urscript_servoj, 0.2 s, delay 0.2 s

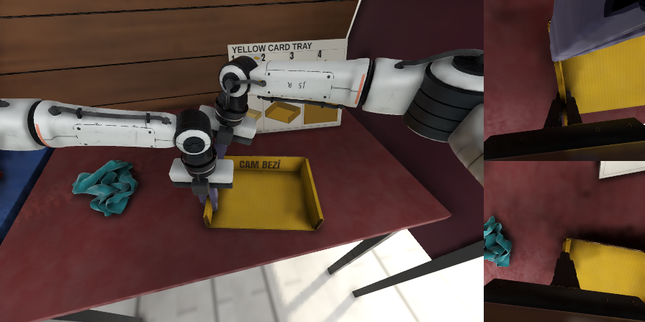R joints 93 7 -101 72 -77 67 -115, 504 73 78, 1 27 -96, -4 -96 -27, 0. L joints 89 27 -104 105 85 -77 77, 410 83 16, 1 0 -100, -3 -100 0, 9. Torso joints 329. Base. Head 0 49. Camera 146 -1 496, 66 0 -75, 0 -100 0
servoj([1.6318, 0.1147, -1.7562, 1.2627, -1.3398, 1.1705, -2.0020]) # right
rq_move(255) # right
servoj([1.5578, 0.4735, -1.8125, 1.8402, 1.4875, -1.3357, 1.3438]) # left
rq_move(236) # left
set_torso([0.329])
set_base([0.000, 0.000, 0.0000])
set_head([-0.0012, 0.8496])

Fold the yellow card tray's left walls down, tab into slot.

servoj([1.6105, 0.0988, -1.7823, 1.2497, -1.3632, 1.1573, -1.9961]) # right
servoj([1.5585, 0.4688, -1.8094, 1.8299, 1.5003, -1.3398, 1.3269]) # left
rq_move(238) # left
set_torso([0.328])
set_base([0.000, 0.000, -0.0001])
set_head([-0.0022, 0.8479])
